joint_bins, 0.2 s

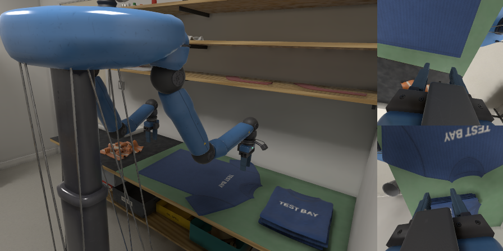R joints 16 25 84 0 -109 -106, 556 -356 201, 0 0 -100, 100 0 0, 50. L joints 6 22 89 0 -111 -96, 555 268 202, 0 0 -100, -100 -1 0, 52. Torso joints 808. Base. Camera -564 -705 758, 81 51 -30, 54 -84 4

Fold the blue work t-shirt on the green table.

128 127 126 128 131 128 136 128 127 126 128 131 128 140 114 128 128 128
